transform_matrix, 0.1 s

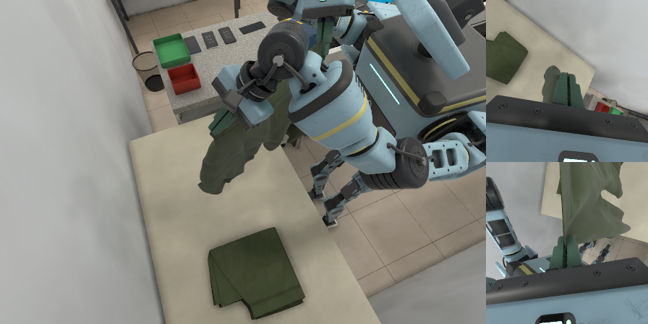R 308 -42 611, 15 56 -81, 54 -74 -41, 4. L 618 132 620, 59 -5 -80, 38 -86 34, 2. Base. Camera 627 455 1041, -9 -47 -88, -97 24 -3
right matrix: 0.827 0.541 0.153 0.308 0.377 -0.735 0.564 -0.042 0.418 -0.408 -0.812 0.611; gripper: 0.004
left matrix: 0.709 0.380 0.594 0.618 0.507 -0.860 -0.055 0.132 0.490 0.340 -0.802 0.620; gripper: 0.002
base: 0.000 0.000 0.000

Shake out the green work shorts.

right matrix: 0.831 0.536 0.147 0.318 0.374 -0.735 0.566 -0.054 0.411 -0.415 -0.811 0.581; gripper: 0.006
left matrix: 0.711 0.385 0.589 0.628 0.506 -0.861 -0.048 0.121 0.488 0.332 -0.807 0.585; gripper: 0.004
